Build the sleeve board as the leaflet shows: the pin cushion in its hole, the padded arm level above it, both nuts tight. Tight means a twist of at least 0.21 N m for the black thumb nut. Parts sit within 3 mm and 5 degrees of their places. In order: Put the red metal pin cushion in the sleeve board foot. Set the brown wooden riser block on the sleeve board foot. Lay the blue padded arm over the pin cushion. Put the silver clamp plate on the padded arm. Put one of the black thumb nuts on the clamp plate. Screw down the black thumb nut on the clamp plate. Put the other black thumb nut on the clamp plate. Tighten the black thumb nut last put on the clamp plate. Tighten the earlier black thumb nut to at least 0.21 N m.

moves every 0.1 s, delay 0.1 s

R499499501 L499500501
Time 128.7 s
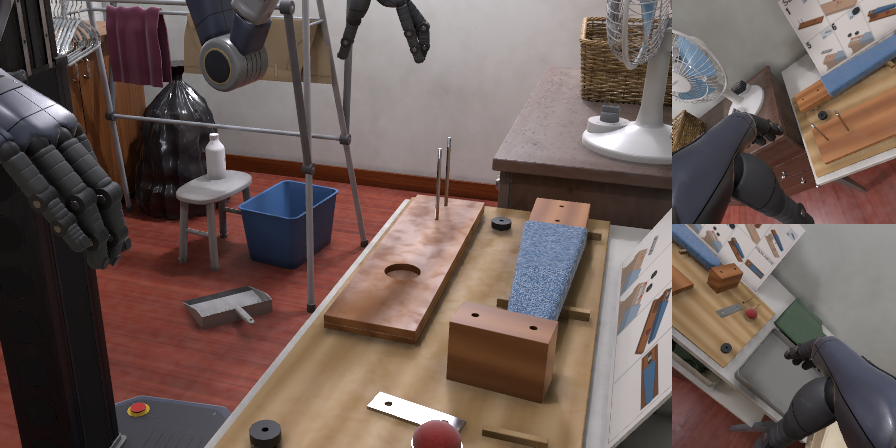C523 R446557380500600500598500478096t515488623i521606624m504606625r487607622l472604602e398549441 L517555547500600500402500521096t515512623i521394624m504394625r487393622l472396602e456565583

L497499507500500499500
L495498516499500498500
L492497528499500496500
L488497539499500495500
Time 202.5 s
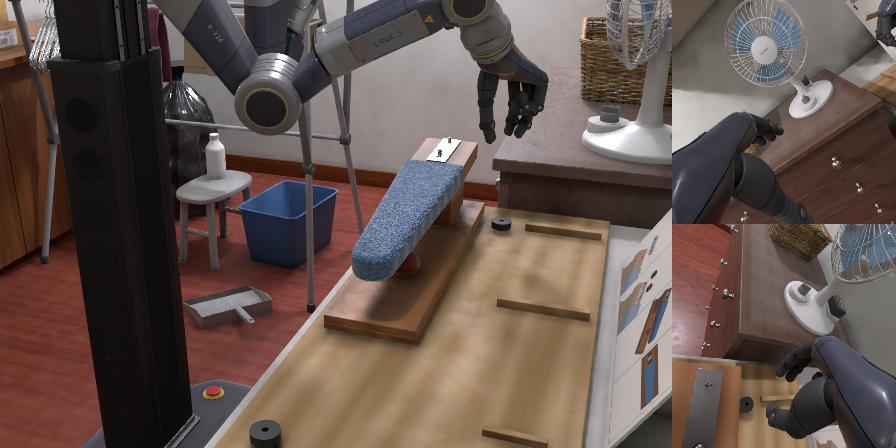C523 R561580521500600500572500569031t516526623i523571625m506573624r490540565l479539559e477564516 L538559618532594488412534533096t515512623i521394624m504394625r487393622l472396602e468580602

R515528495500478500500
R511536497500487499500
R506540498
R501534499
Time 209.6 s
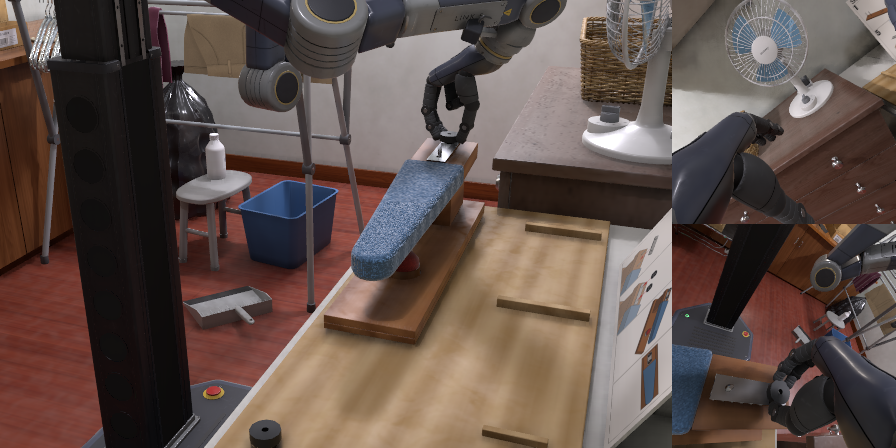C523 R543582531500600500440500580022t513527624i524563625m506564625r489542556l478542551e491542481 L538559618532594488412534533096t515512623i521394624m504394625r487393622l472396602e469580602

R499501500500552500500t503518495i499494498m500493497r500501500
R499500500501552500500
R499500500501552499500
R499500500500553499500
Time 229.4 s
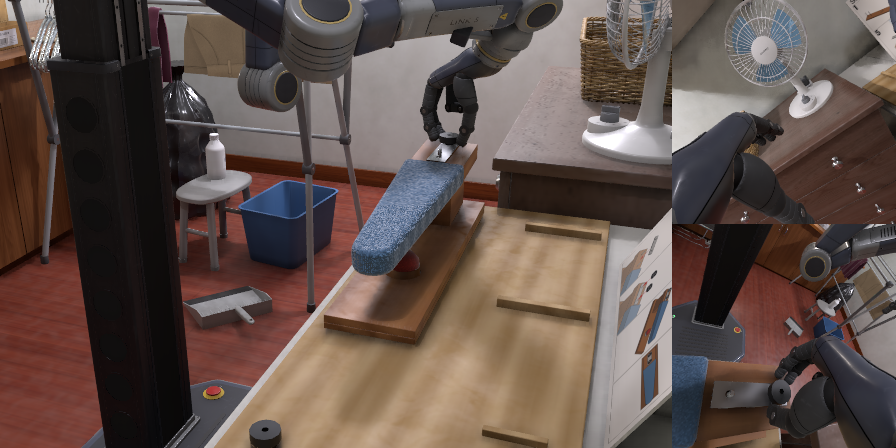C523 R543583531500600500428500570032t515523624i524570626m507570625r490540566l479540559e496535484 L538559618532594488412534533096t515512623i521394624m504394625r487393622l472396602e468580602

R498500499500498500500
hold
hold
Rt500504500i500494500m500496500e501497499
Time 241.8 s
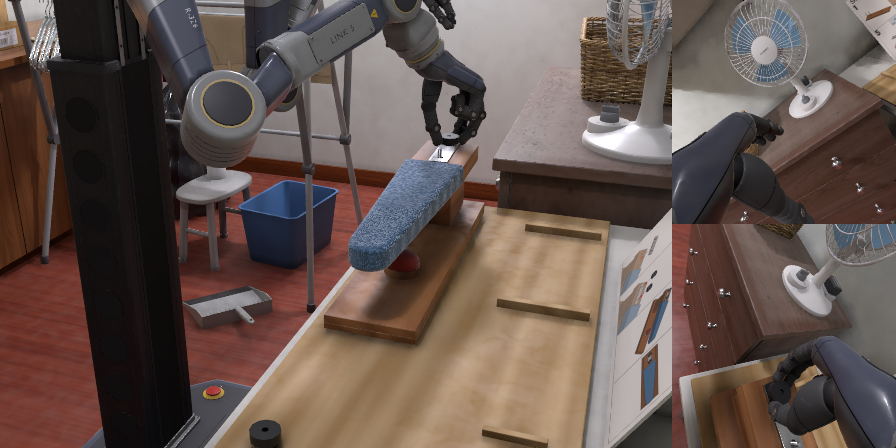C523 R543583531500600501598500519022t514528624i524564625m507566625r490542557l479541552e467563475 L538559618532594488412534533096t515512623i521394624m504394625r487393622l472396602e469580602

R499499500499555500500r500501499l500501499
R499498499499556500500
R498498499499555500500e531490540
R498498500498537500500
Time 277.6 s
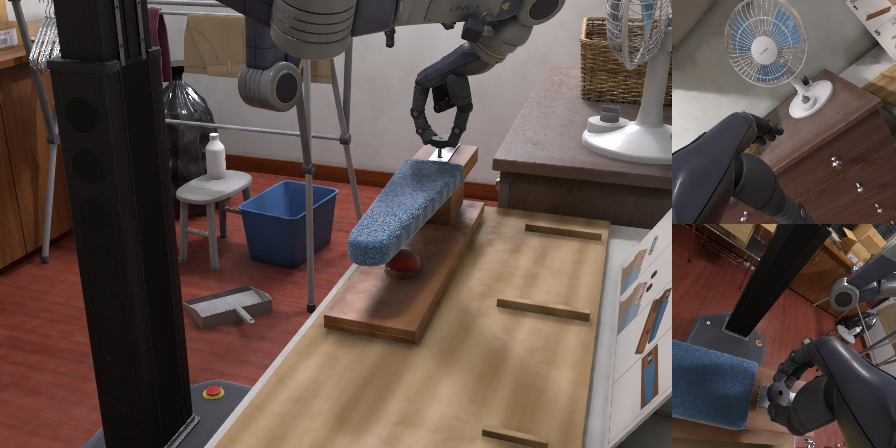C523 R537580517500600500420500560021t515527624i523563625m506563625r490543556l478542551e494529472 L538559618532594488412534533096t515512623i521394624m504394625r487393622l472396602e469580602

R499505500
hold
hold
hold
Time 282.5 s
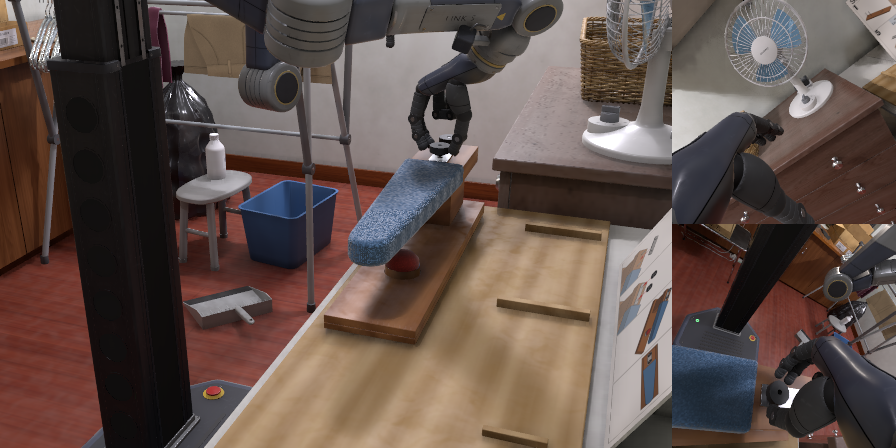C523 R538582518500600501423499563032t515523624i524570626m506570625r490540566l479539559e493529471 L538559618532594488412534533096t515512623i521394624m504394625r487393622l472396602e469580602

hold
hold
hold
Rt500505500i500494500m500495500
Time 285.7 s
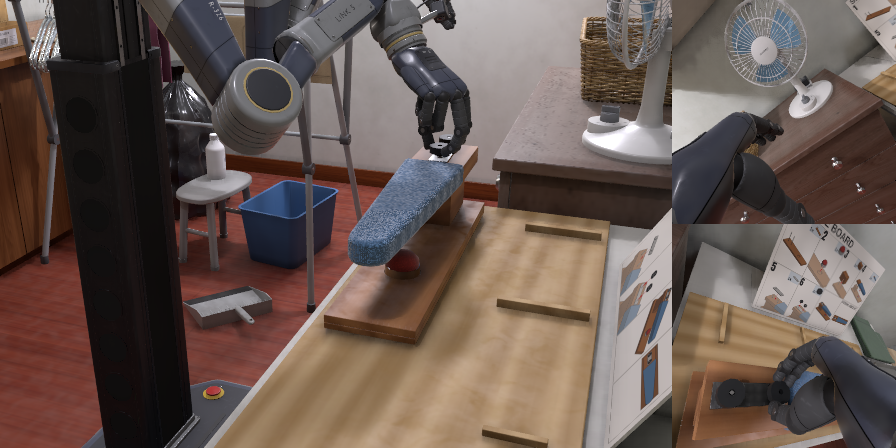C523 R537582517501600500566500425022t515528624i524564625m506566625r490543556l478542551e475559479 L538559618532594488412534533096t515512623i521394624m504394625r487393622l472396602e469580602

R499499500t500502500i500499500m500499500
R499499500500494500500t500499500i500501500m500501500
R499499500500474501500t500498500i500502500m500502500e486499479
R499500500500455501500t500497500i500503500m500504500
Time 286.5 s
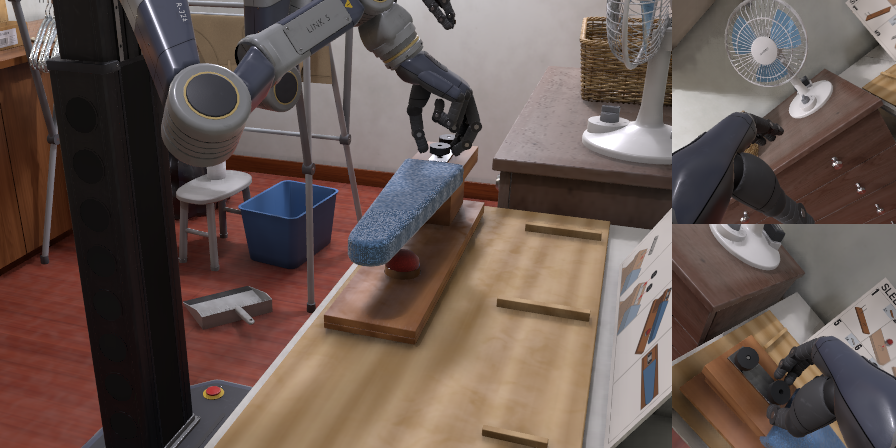C523 R537583517499600499599501514032t514523625i524569625m506570626r490543556l478542551e461555459 L538559618532594488412534533096t515512623i521394624m504394625r487393622l472396602e469580602

R499500500501448500500i499501500r500498507l501498506
R499499500501450500500l500499503
R499499500501450500500r500501504l500500503
R500498500501450500500r500500502l500500502
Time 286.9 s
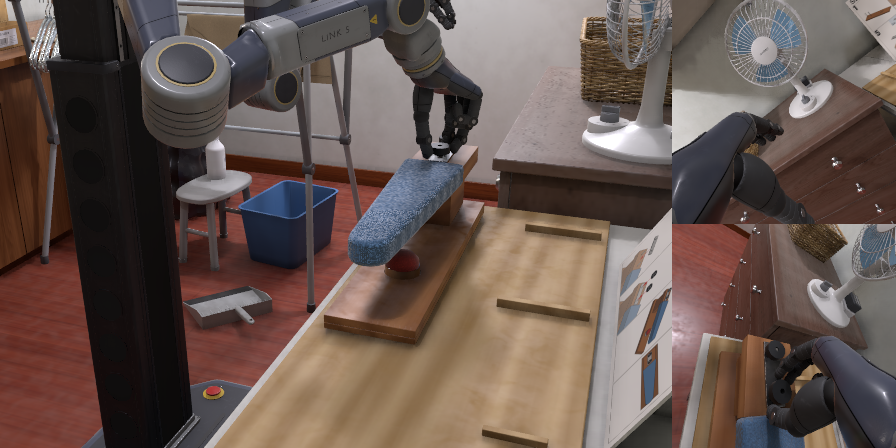C523 R537583517500600499569501572032t514523625i524570625m506570626r490541563l478540556e460548452 L538559618532594488412534533096t515512623i521394624m504394625r487393622l472396602e469580602

R500499500501448500500r500500502
R500499500501446501500r500499502
R499499501501445501500l501500501
R499499501501445500500e545476527
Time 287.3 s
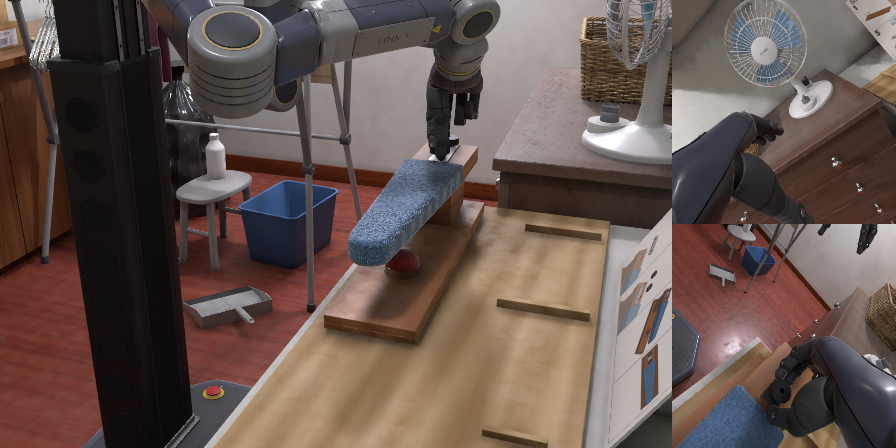C523 R537583517500600500497500600032t514523625i523570625m506570626r490541565l478540558e472540455 L538559618532594488412534533096t515512623i521394624m504394625r487393622l472396602e469580602

R499499501500444500500
R499499500500444500500l500499501
R499499501500459500500
R499499500500482500500
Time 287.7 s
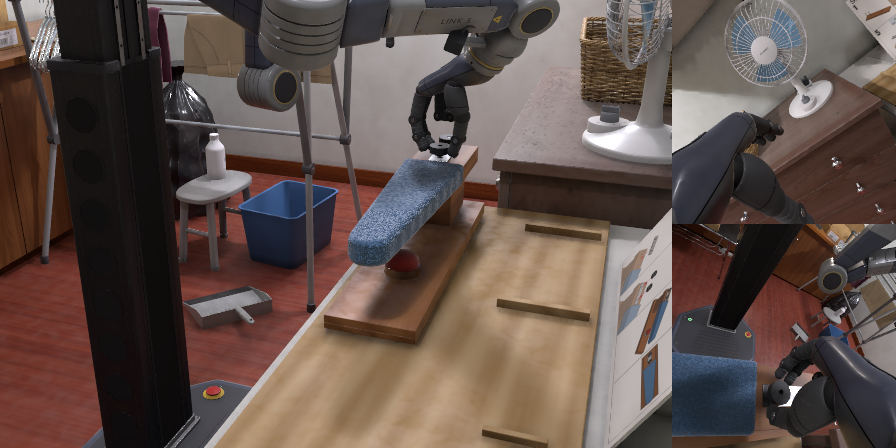C523 R537582518500600501423499563032t514523625i523570625m506570626r490540566l478539559e493530471 L538559618532594488412534533096t515512623i521394624m504394625r487393622l472396602e468579602

R499499499499496500500
hold
R499500499t501502500i500499500m500498500
R499501499t501506500i500495500m500494500
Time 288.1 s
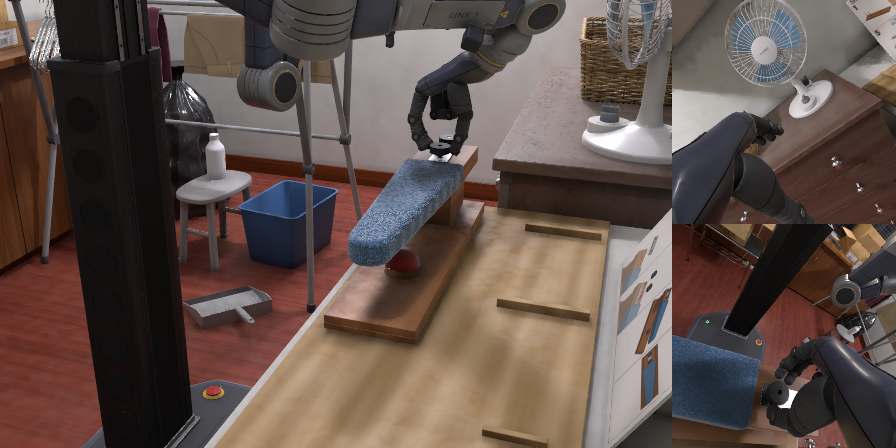C523 R537582518500600500420499560032t514523625i523570625m506570626r490540566l478539559e494529472 L538559618532594488412534533096t515512623i521394624m504394625r487393622l472396602e468579602

hold
R498500499t500502500i500495500m500494500
R498500499500501500500t500500499i500495500m500499500
Rt500505499i500499500m500498499
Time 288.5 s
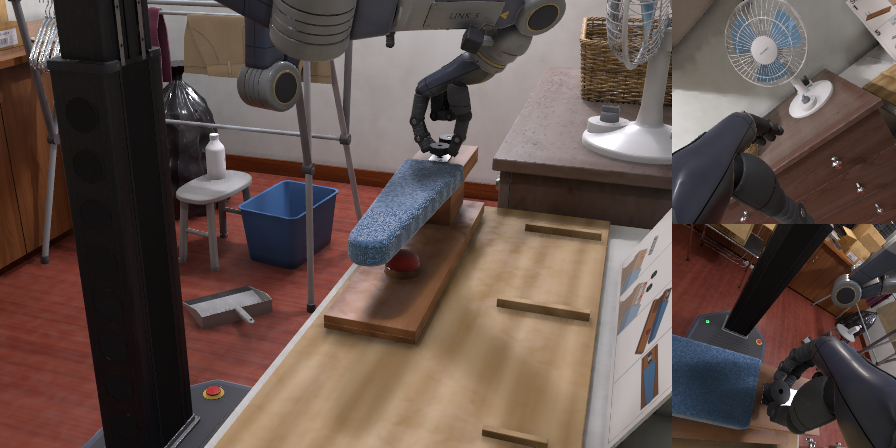C523 R537582517500600500420500561025t515526625i524565626m506565626r490540566l478539559e493529472 L538559618532594488412534533096t515512623i521394624m504394625r487393622l472396602e468579602

R499500499500501499500t501510498i500498499m500496498r500500498l501500499
R499500499500515499500t502514497i499496498m500494497r500500497l501500497e492503487
R499500500500537500500
R498500500500551500500i499495499m500493498r500500497l501500497e464521466
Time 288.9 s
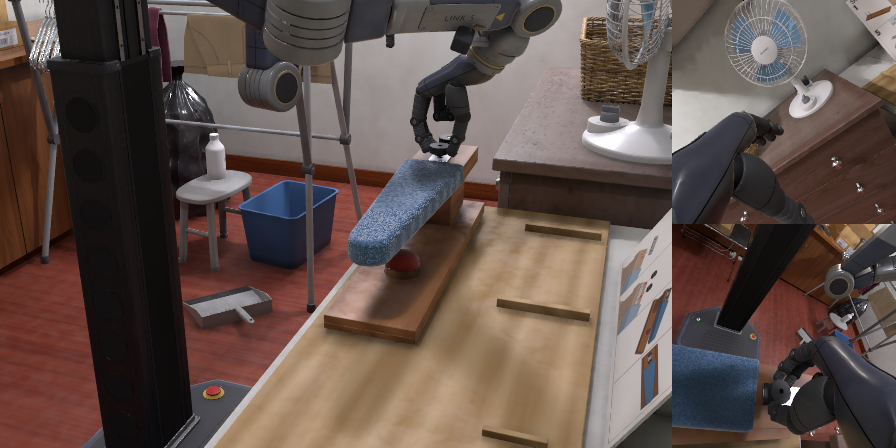C523 R538583517500600500432500573022t515527624i524565625m506565625r490540564l479539558e492530470 L538559618532594488412534533096t515512623i521394624m504394625r487393622l472396602e469580602

R498499499500555499500r500500497l501501497
R498499500501555499500e456521471
R499500500501556500500m499492497r500500497l500500498
R499500500500554500500l500500498
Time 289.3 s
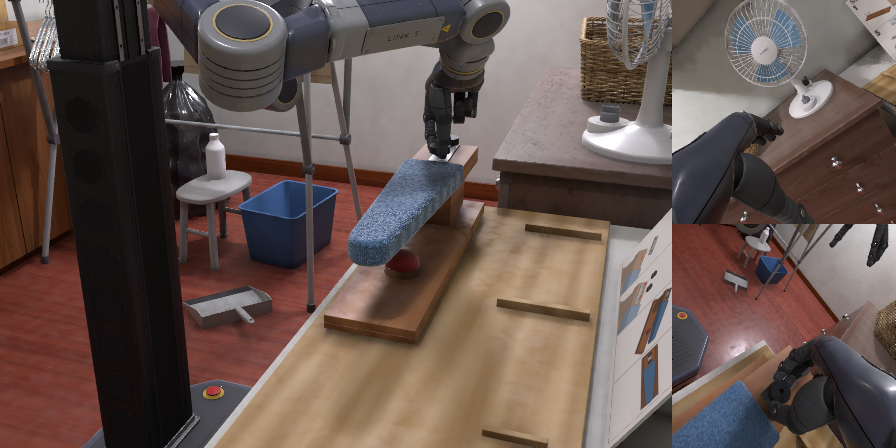C523 R537583517500600500507500600022t515528624i524565625m507565626r490540561l479540554e475539456 L538559618532594488412534533096t515512623i521394624m504394625r487393622l472396602e469580602

R499500500500552499500r500501497l500500498e466525496
R499500500500551499500
R499499500500551500500e482523509
R499499500500551500500r500501498l500501499
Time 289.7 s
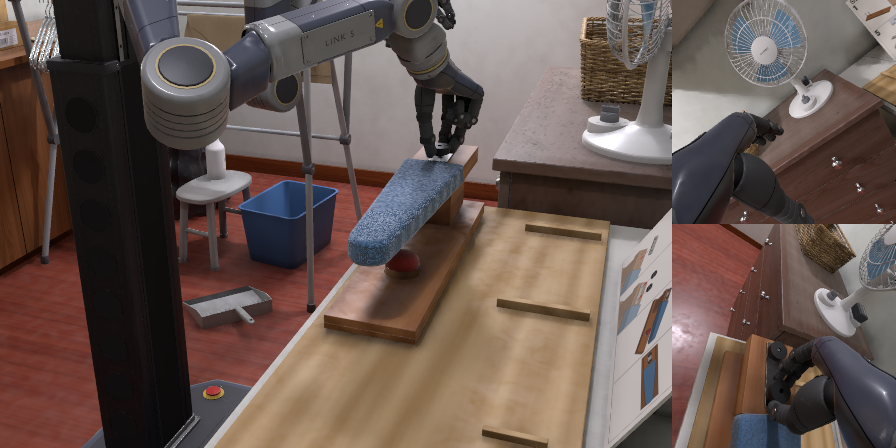C523 R537583517500600500575500566022t515528624i524565626m506565626r490541558l479540552e460548453 L538559618532594488412534533096t515512623i521394624m504394625r487393622l472396602e469580602

R499499500500553500500
R499499500499555500500
R500499500499556500500i499494498r500502499l500501499e525513533
R500499500499556499500e533505534
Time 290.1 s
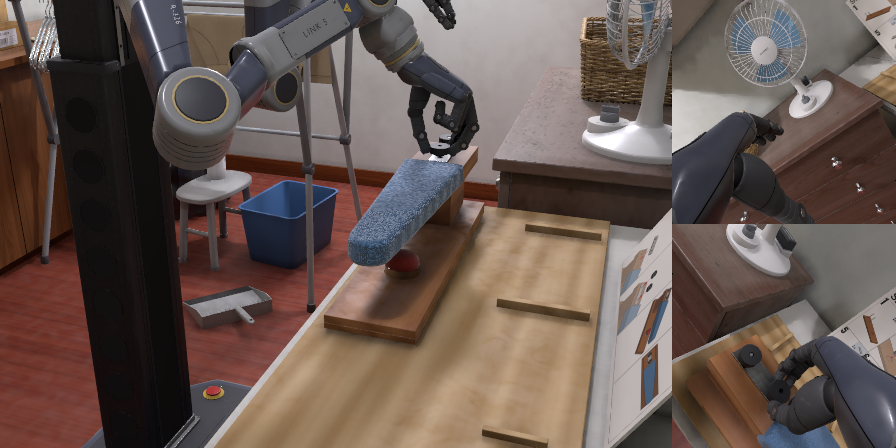C523 R537583517499600501598501482022t515528624i524565625m506565626r490542556l478541551e463559466 L538559618532594488412534533096t515512623i521394624m504394625r487393622l472396602e469580602

R499499499499556500500e539498535
R499498499499549500500
R499498500499528500500
R499498500499509500500
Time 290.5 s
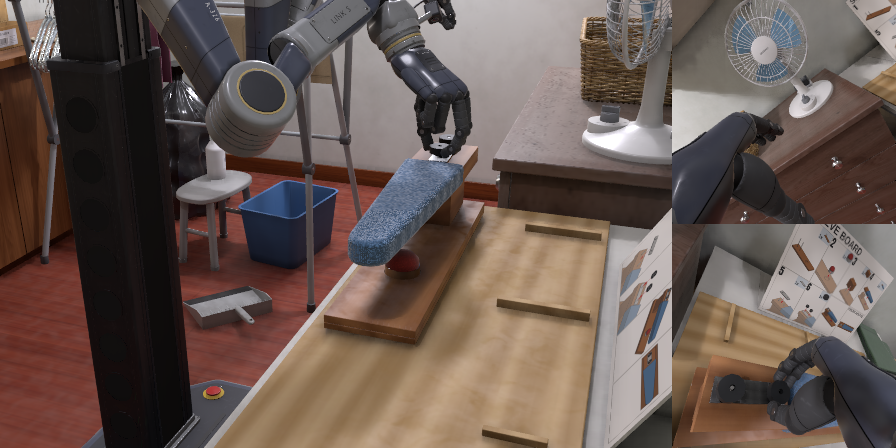C523 R537583517500600500568500427022t515527624i524565625m506564625r490543556l478542551e474559477 L538559618532594488412534533096t515512623i521394624m504394625r487393622l472396602e469580602

hold
hold
hold
R499499499t501511497i499496499m500495498
R499499499500496500500t500505499i500498499m500498499
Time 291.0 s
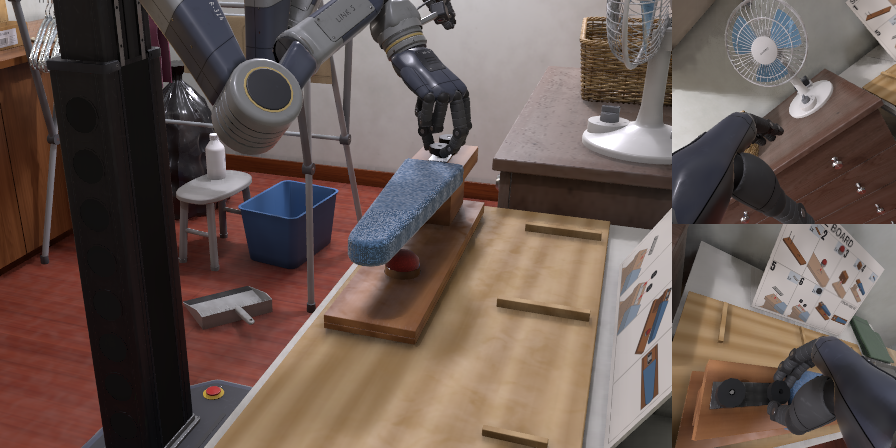C523 R537583517500600500566500425022t515527624i523565625m506564625r490543556l478542551e476559479 L538559618532594488412534533096t515512623i521394624m504394625r487393622l472396602e469580602

R499499499500476500500t500499500i500501500m500501500e487498480
R499499499500456500500t500499500i500502500m500502500
R498500499500446500500t500498500i500503500m500503500e467496460
R498500500500444500500t500497500i500504500m500504500
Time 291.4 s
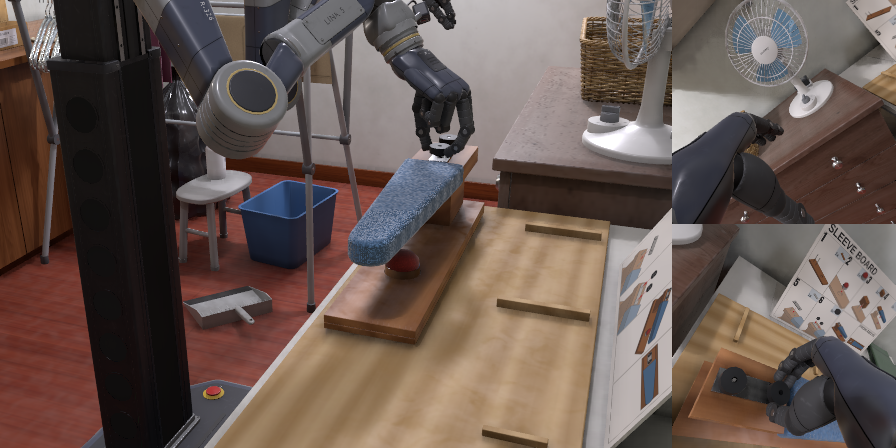C523 R538583517500600500587500451026t516525625i523566625m506565625r490543556l478542551e470558471 L538559619532594488412534533096t515512623i521394624m504394625r487393622l472396602e468580602

R498500501501444500500
R498500501501444500500m500503500r500499502l500499501e482479468
R498500501501447500500t499500500r500496504l501498505
R499499500501450500500r500499505l500499504
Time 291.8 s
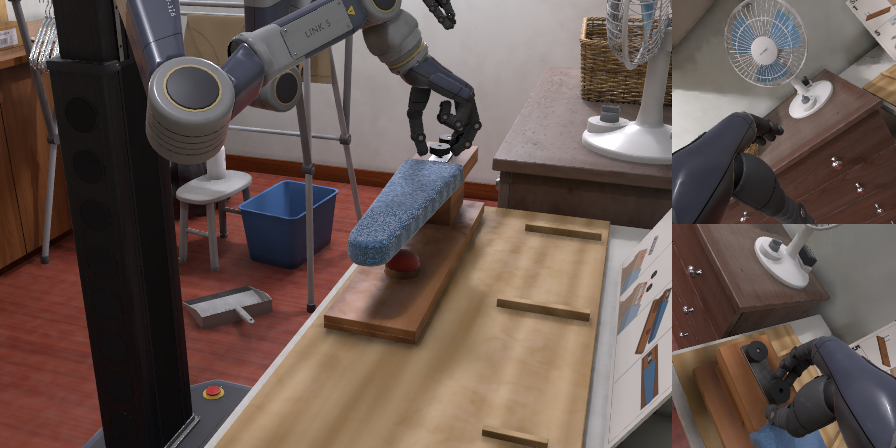C523 R537583517500600499595501532032t516522625i523569625m506569626r490543556l478541551e459553456 L538559618532594488412534533096t515512623i521394624m504394625r487393622l472396602e469580602

R499499500501451500500i500501500r500499503l500499503
R500499500501451500500r500500502l500500502
R500499501501450501500r500500502
R499500501501447501500r500500502l501500502
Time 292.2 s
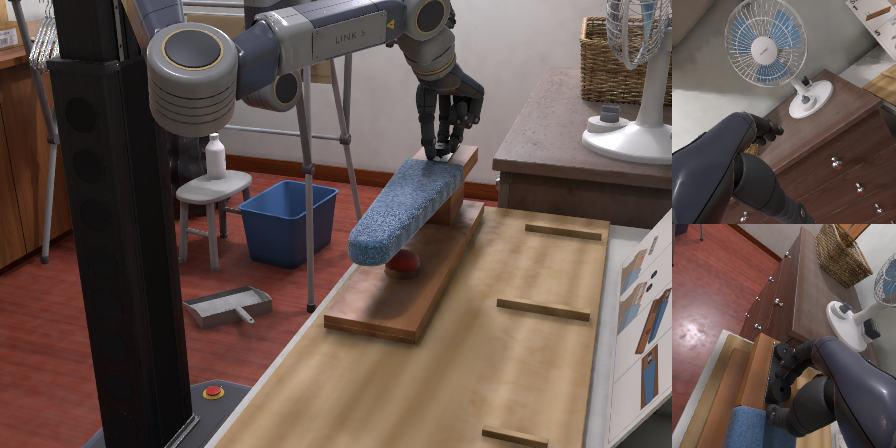C523 R537583517500600499549501587032t515523625i523570625m506571626r490541561l478540555e464543451 L538559618532594488412534533096t515512623i521394624m504394625r487393622l472396602e469580602

R499500501501445500500r500500502
R499499501501445500500r500500502l500500502e545478526
R499499501500444500500r500500502
R500500501500444500500
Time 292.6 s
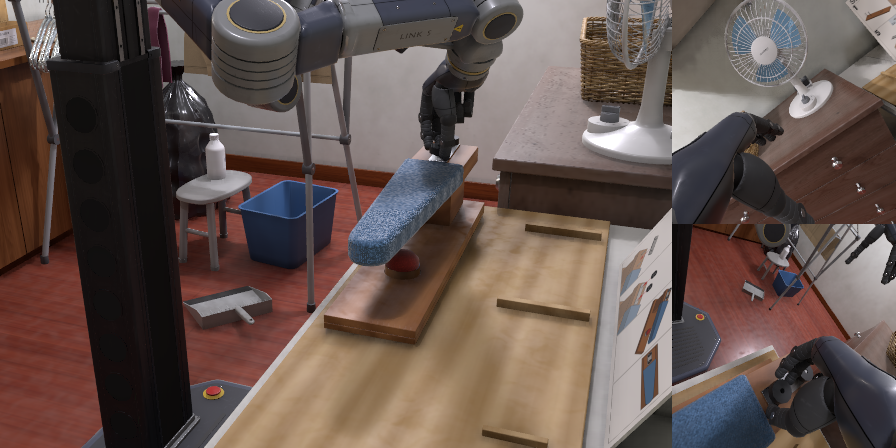C523 R537583517500600500461500592032t515523625i523570625m506571626r490541564l478540558e485533463 L538559618532594488412534533096t515512623i521394624m504394625r487393622l472396602e469580602

R499499501500455501500r500500502l500500501e532480534
R498499500499477501500
R498499499r500499501
Rl501499501
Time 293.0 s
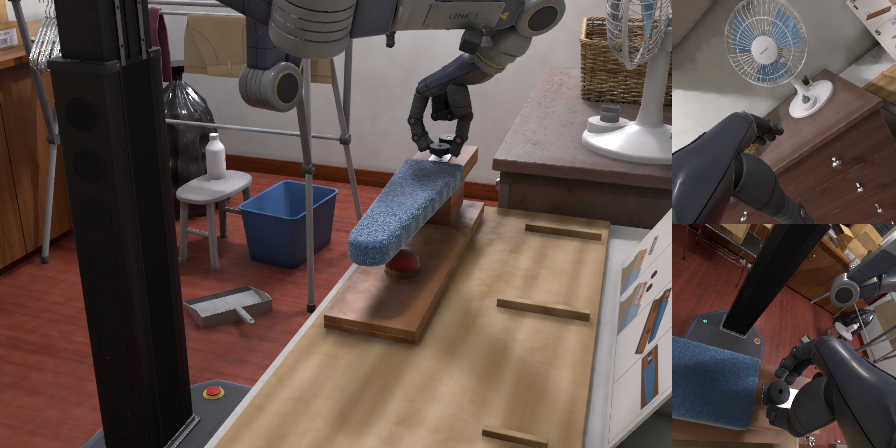C523 R538583517500600500421499561033t515523625i523570625m506571626r490541565l478540559e493528471 L538559619532594488412534533096t515512623i521394624m504394625r487393622l472396602e469580602

R499499499500500500500
hold
hold
R499500501t500506500i500496500m501495500
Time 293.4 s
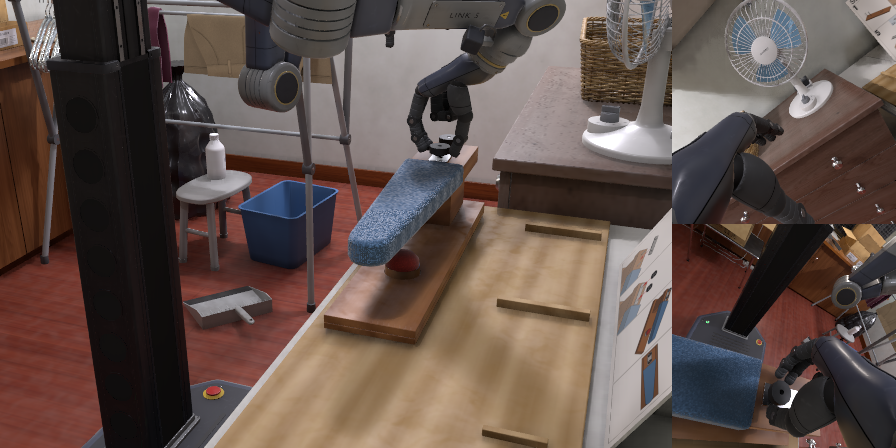C523 R537582517499600500420499560033t515523625i523570625m506571626r491540566l479539560e494528472 L538559618532594488412534533096t515512623i521394624m504394625r487393622l472396602e469580602

R499500501500501499500
Rt500506500i500496500m500495500
Rt500500499i500496500m500494499
Ri500496500m500499499
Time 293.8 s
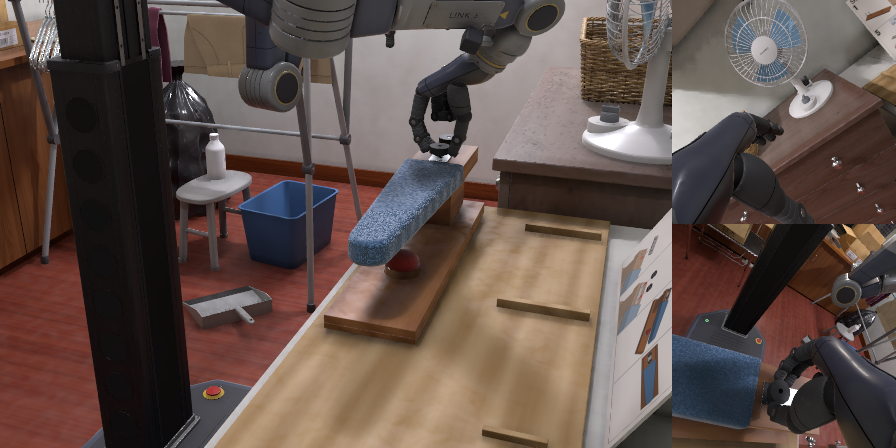C523 R538583517500600500421500561025t515527625i524567625m507566626r491540566l479539560e494528471 L538559618532594488412534533096t515512623i521394624m504394625r487393622l472396602e469580602

R498500500500505500500t500503499i500501500m500499499
R499500500500524500500t501509498i500500499m500498499l500500499
R499500500500544500500t501514498i500498499m500496499r500500497l500500497e471517470
R498500499500553500500i499496499m500495499l501500497
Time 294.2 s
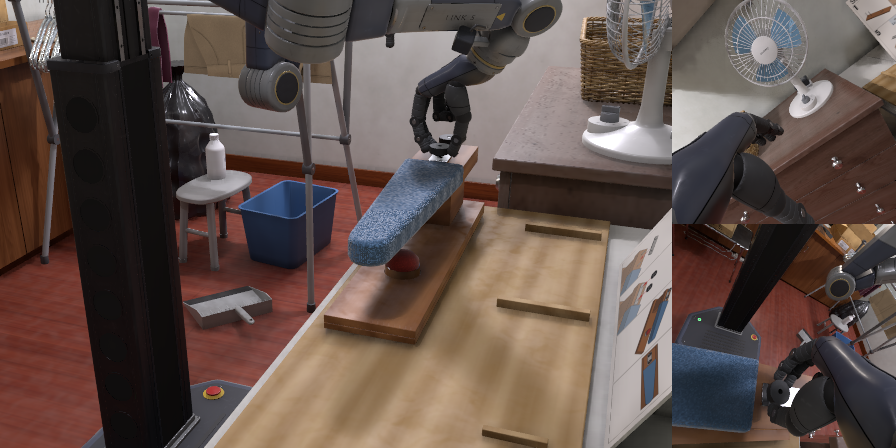C523 R538583518500600500431500572024t514526624i524566625m507565625r491540566l479539560e491530468 L538559619532594488412534533096t515512623i521394624m504394625r487393622l472396602e469580602

R497499499500555499500t503513497i499495499m499494498r500500497e456522467
R497499500500556499500r500500497l501501497
R498500501501556500500t504511497i499494499m499493497e457518478
R498500502501553500500r499500497e462520488
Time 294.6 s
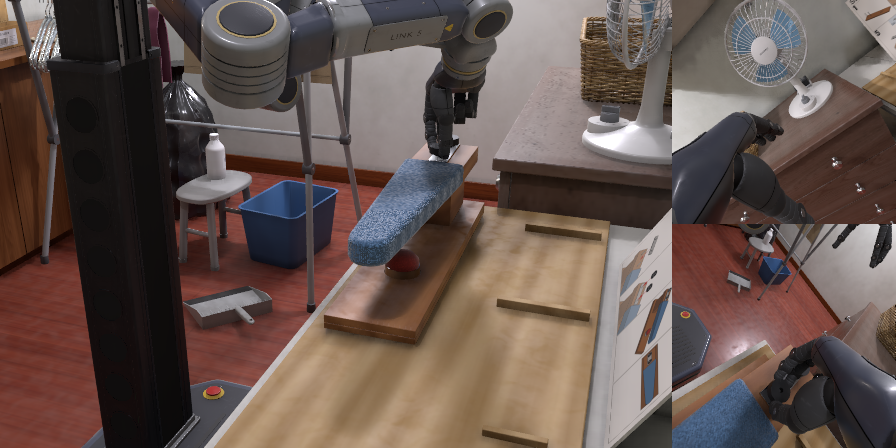C523 R538583517500600499515501599022t514528624i524566625m506565625r491540562l480539555e469541453 L538559618532594488412534533096t515512623i521394624m504394625r487393622l472396602e469580602

R497499502500551499500r499500497l500500498e468526499
R498499502500551499500
R498499502500551499500r500501498l500500498
R498499502500551499500
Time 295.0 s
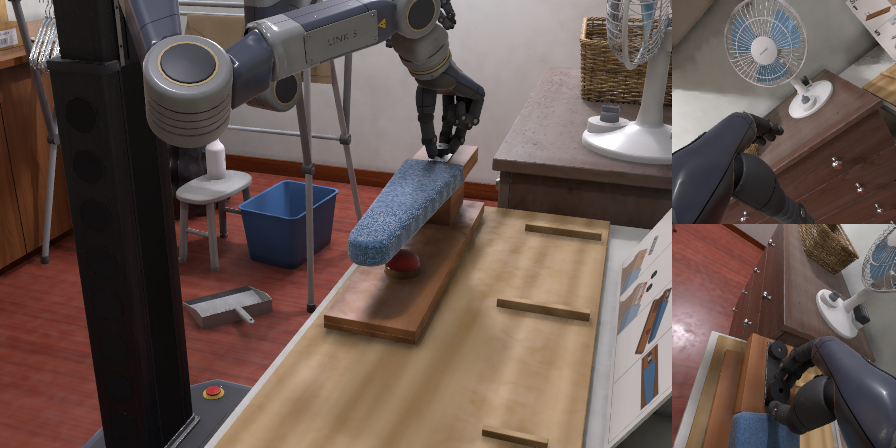C523 R538583517500600499574501567022t514528624i523566625m506565625r490540559l479540553e460549453 L538559618532594488412534533096t515512623i521394624m504394625r487393622l472396602e469580602

R499499502500552499500
R499499502500554499500r500501499l500501499
R500499502500555500500e528512534
R500498502500555500500e538501533
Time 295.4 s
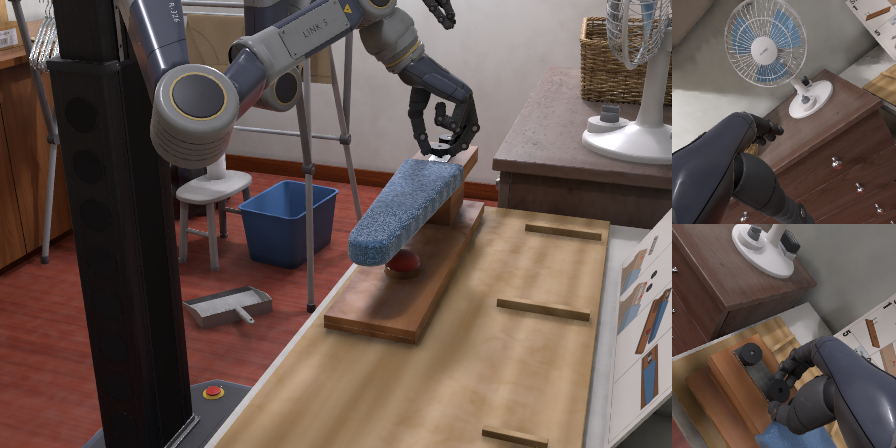C523 R537583517500600501599500486022t514528624i523566625m506564625r490541557l479540552e464559466 L538559618532594488412534533096t515512623i521394624m504394625r487393622l472396602e469580602

R500498502499556499500t502512497r500501499l500501499
R500498502498544499500e530497533
R499498502499521500500
R499498501499506500500t504512497r499501499
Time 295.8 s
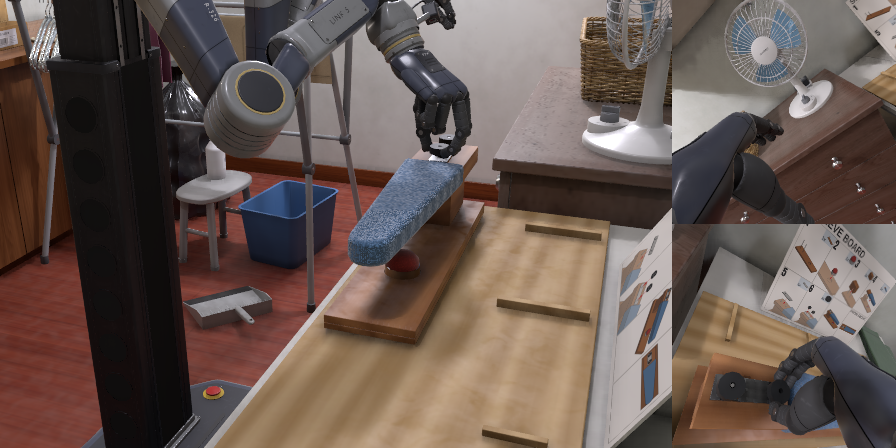C523 R537583517500600500570500428022t513528624i523565625m506564625r490542556l478541551e475559477 L538559618532594488412534533096t515512623i521394624m504394625r487393622l472396602e469580602

hold
hold
R500499501500499500500t501506499i500497499m500497499
R500499501500495500500t499500500i500499500m500500501r501500500
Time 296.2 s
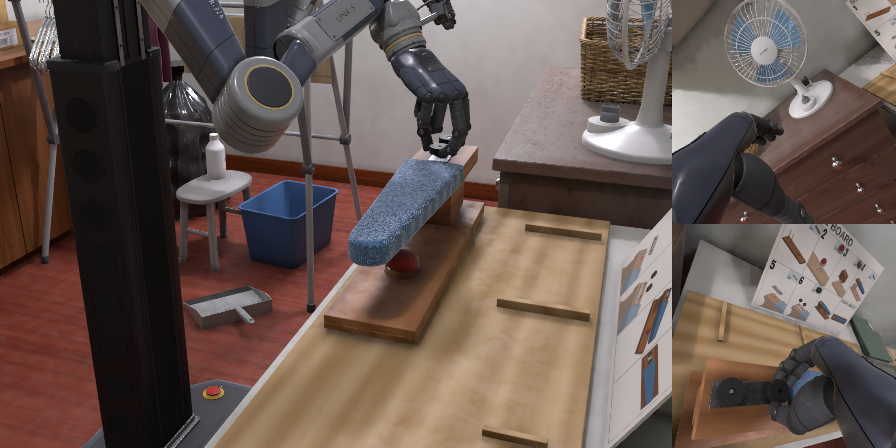C523 R537583517500600500566500425022t514528624i523566625m506564625r490542556l478542551e476558478 L538559618532594488412534533096t515512623i521394624m504394625r487393622l472396602e468580602

R500499500500476500500t500498500i500502500m500502500
R500499500500456500500t500497500i500503500m500503500e474499465
R498499500500447500500t500497500i500504500m500504499
R498500500500444500500e468491461
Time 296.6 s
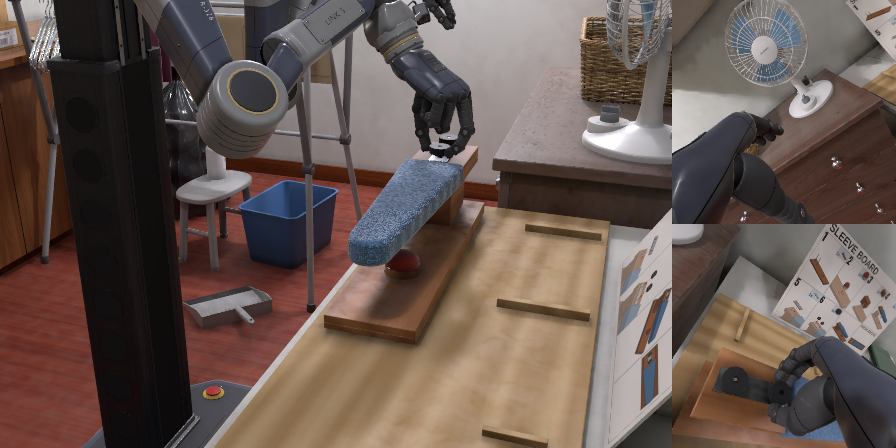C523 R538583518500600500587500451027t514525624i523567625m505567625r491542556l478542551e470558471 L538559618532594488412534533096t515512623i521394624m504394625r487393622l472396602e469580602

R498500500500445500500r500498502l500499502
R498500499501447500500t501499500r499499504l501498505
R499500500501448500500t501500500r499499507l500499504
R499500499501450500500m501501501r500499506l500499503
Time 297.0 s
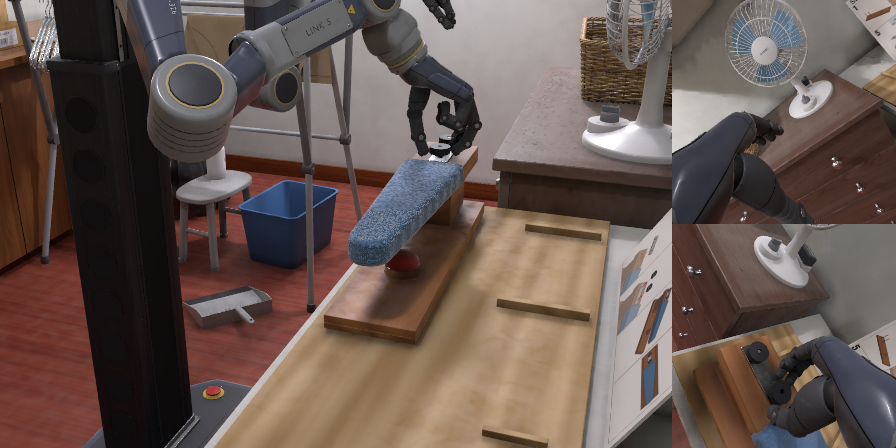C523 R537583517500600499592501539032t514523624i523570626m505570625r490541559l479540554e459550453 L538559618532594488412534533096t515512623i521394624m504394625r487393622l472396602e469580602

R500499499501452500500t501500500l501498503
R500499499501452500500r500500502
R500499500501450500500r500500502l501499502
R499499500500447501500
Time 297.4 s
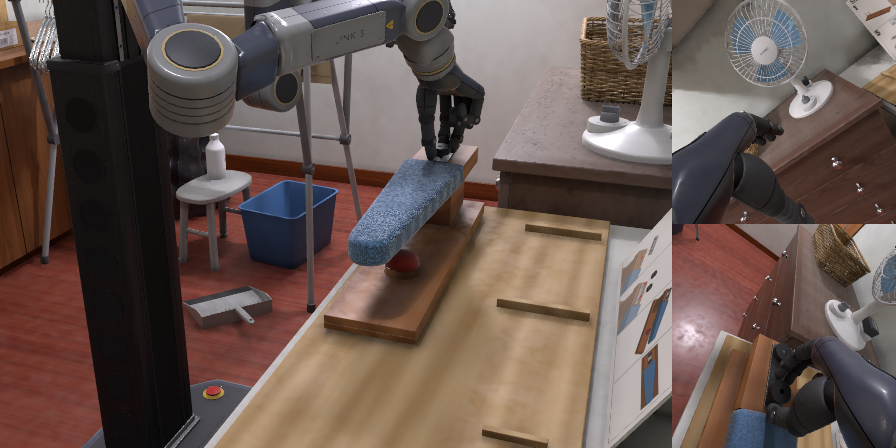C523 R537583517500600499551501586031t515524624i523570626m506571626r490540564l479538557e464544451 L538559618532594488412534533096t515512623i521394624m504394625r487393622l472396602e469580602

R499500500500445501500t499499500l500501501e543479520
R500500501501445500500
R500500501501444500500l500501501
R499500501500444501500e543476538
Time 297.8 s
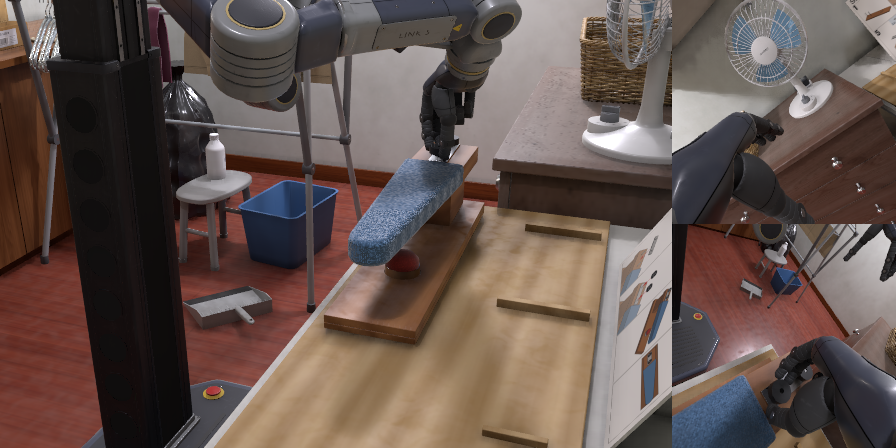C523 R538583517501600500463500593032t515523624i523570626m506571626r490540565l479539558e485534463 L538559618532594488412534533096t515512623i521394624m504394625r487393622l472396602e468580602

R499498501500453501500l500500501
R499498501500474500500r500500501
R498499500
hold
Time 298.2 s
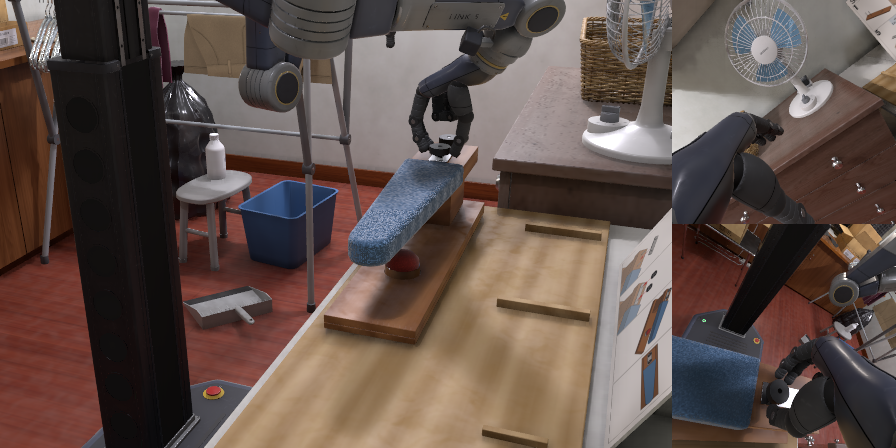C523 R538583518500600501421499561032t515523624i523570626m506571626r490540566l479539559e493528471 L538559619532594488412534533096t515512623i521394624m504394625r487393622l472396602e469580602

hold
hold
Rt500502500i500497500m500497500
R499499500499501500500t500505500i500495500m500494500
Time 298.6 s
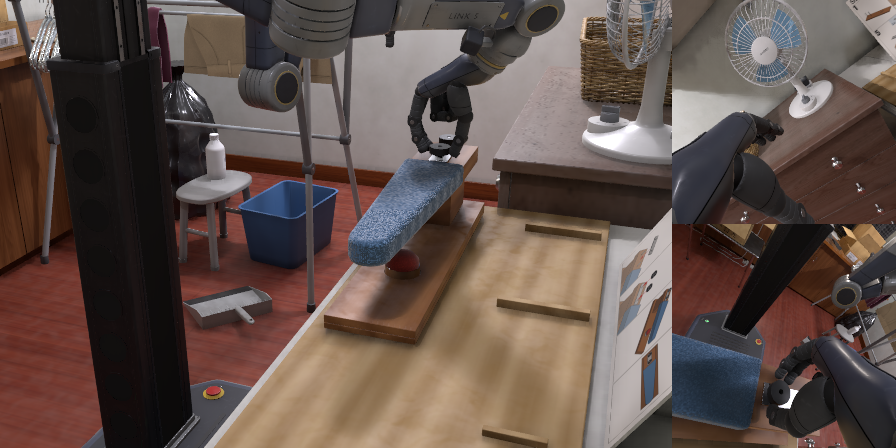C523 R537583517500600501420500560032t515523624i523570626m506571626r490540566l479539559e494528472 L538559618532594488412534533096t515512623i521394624m504394625r487393622l472396602e469580602

Ri500495500
Rt500504500i500494500m500494500
Rt500499500i500499500
R499500500500505500500t501504499i500498499m500497499r500500499
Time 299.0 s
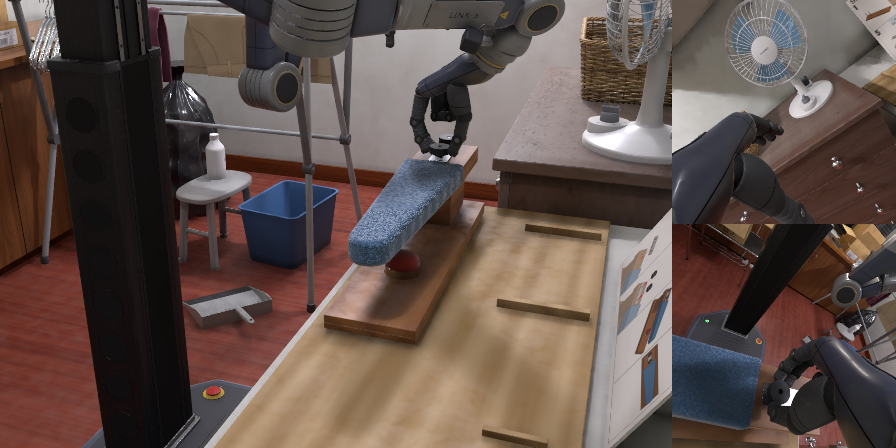C523 R537583517500600500421500561024t515526625i524565626m506565626r490540566l479539559e494528472 L538559618532594488412534533096t515512623i521394624m504394625r487393622l472396602e469580602

R499500499500524500500t501510498i500496499m500496498r500500497l500501498
R499500499500544499500t501513497i499494498m500495497l501500497e471516468
R498500499500553499500r500500497l501500497
R497500499501555499500t502512497i499493498m499493497r500500497l501500498e456521466
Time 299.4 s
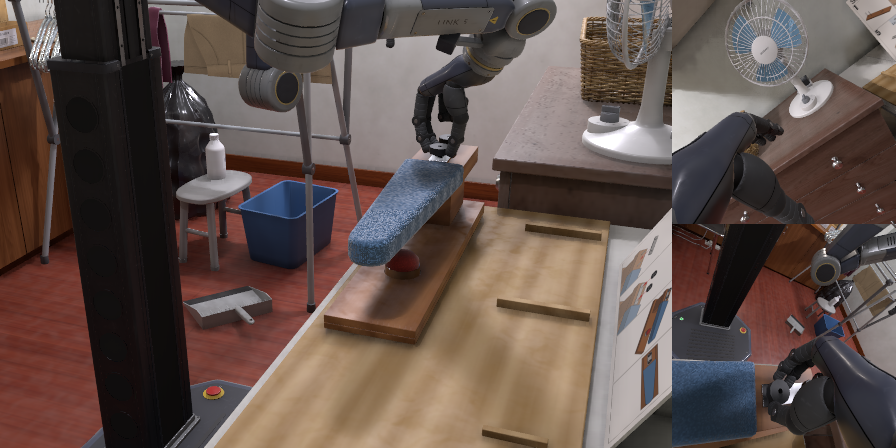C523 R538583517500600499446501584022t514528624i524565626m507564626r490540564l479540558e487532464 L538559619532594488412534533096t515512623i521394624m504394625r487393622l472396602e469580602

R498500500501556500500t503512497m499493498l500500498
R498499500501556500500r500500497l500500498
R498499501501553499500
R498500501500550499500t504512497r500500497l500501498e469523498
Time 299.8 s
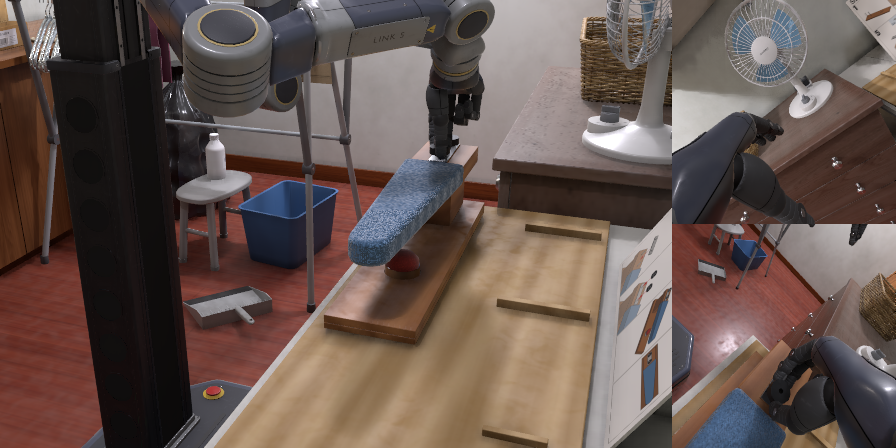C523 R538583517499600500525501597021t514528624i524565625m506564626r491540561l479539555e469541452 L538559618532594488412534533096t515512623i521394624m504394625r487393622l472396602e469580602

R498500501500548500500
R498499501500548500500
R498499501500549499500r499501498l500501498
R499499502500551499500
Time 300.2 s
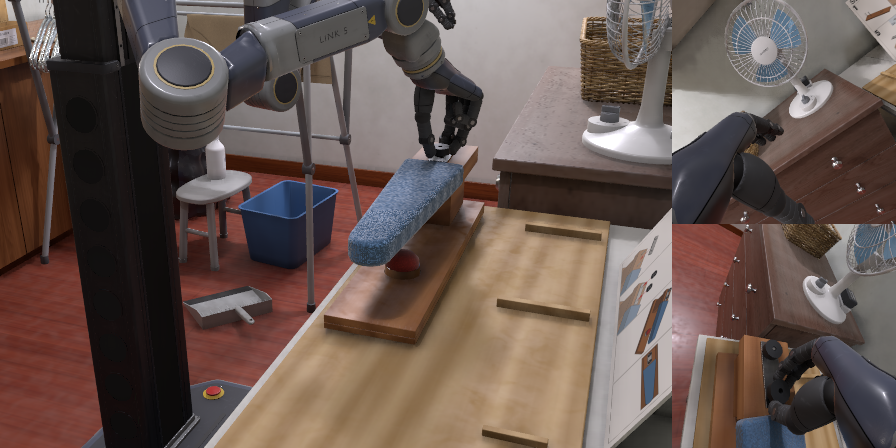C523 R537583517499600500583501555021t514528624i524565625m506564626r491540558l479540553e459549453 L538559618532594488412534533096t515512623i521394624m504394625r487393622l472396602e468580602

R499499502500553500500
R499499501500555500500r500502499l500501499e527514534
R499499501499556500500e536504534
R499499501499556500500e540498537
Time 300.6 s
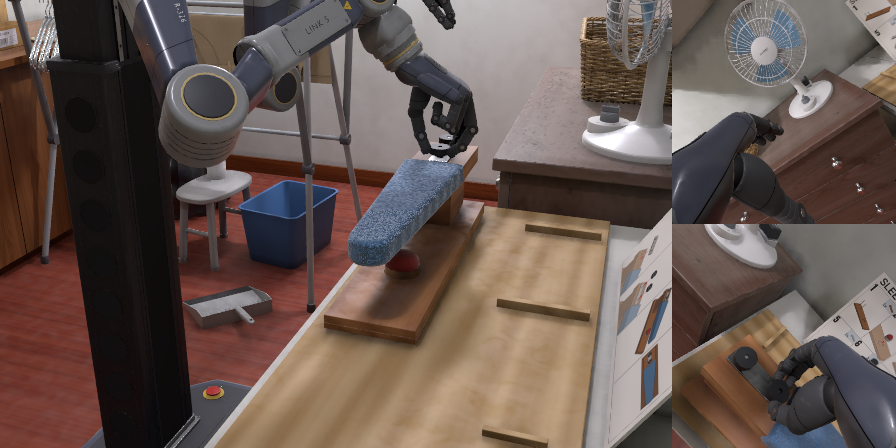C523 R537583517499600501598501480021t515528624i524565625m506564626r490541556l478541551e464558465 L538559618532594488412534533096t515512623i521394624m504394625r487393622l472396602e469580602

R499498502499547499500
R499498502498526499500
hold
hold
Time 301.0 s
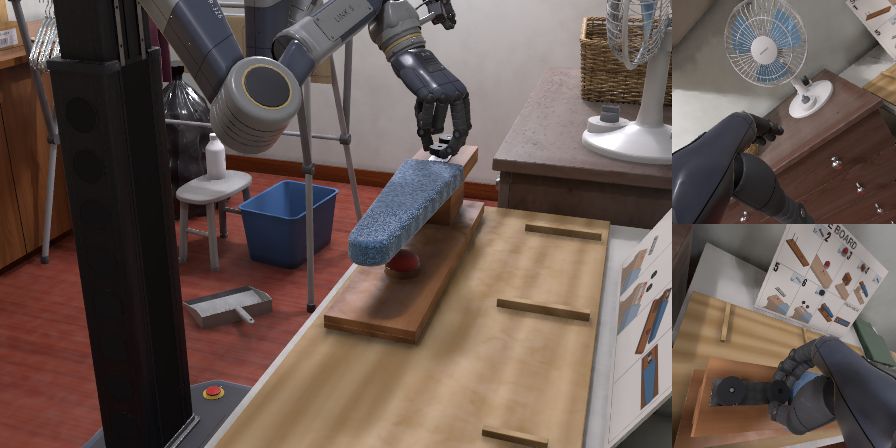C523 R537583517500600500567500426021t514528624i524565625m506564626r490542556l478542551e476558477 L538559618532594488412534533096t515512623i521394624m504394625r487393622l472396602e469580602

R500499500500500500500t503510498m500495498r500501500
R500499501500496500500t501504499i499497499m500498499
R500499501500476500500t500499500i500501500m500501500r500499500
R499499500500456500500t500498500i500502500m500502500r500499500e474498465
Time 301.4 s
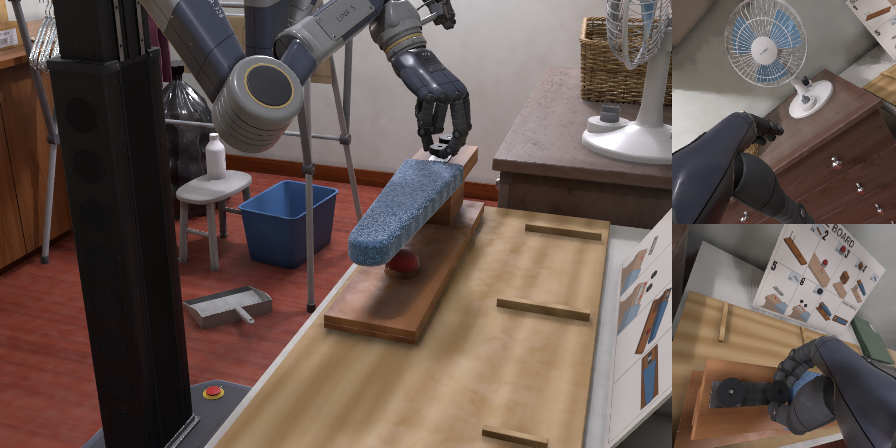C523 R537583517500600500568500426022t514527624i524565625m506564626r490543556l478542551e476558477 L538559618532594488412534533096t515512623i521394624m504394625r487393622l472396602e469580602

R498499500500446500500t500498500i500504500m500503500
R498500500500444500500t500497500i500504500m500504500e468490461
R498500501500445500500t500497500
R498500500500447500500i500502500m500504500r500500501l500500501
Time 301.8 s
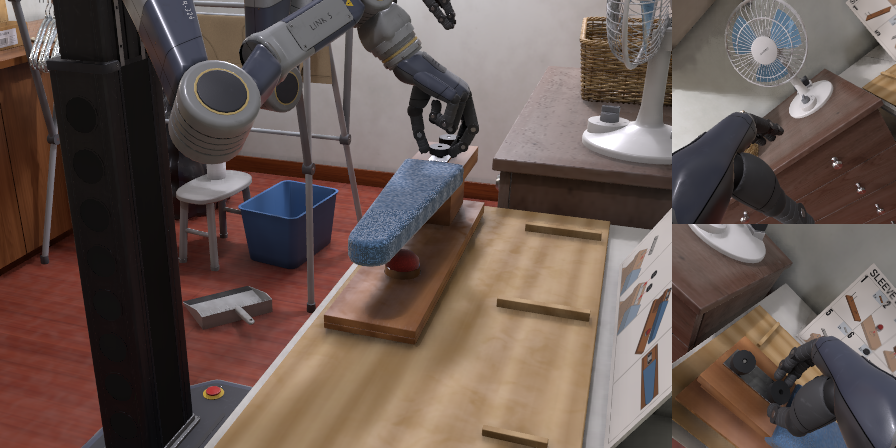C523 R537583517500600499600500491028t514524624i524568625m506567626r490542556l478542551e464556462 L538559618532594488412534533096t515512623i521394624m504394625r487393622l472396602e469580602

R499500500501449501500t501500500r500500503l500498504
R499500499501451501500r500499503l500499503
R500499499501451500500m500500499r500499507l501498505
R500499499501451500500r500499505l500500503
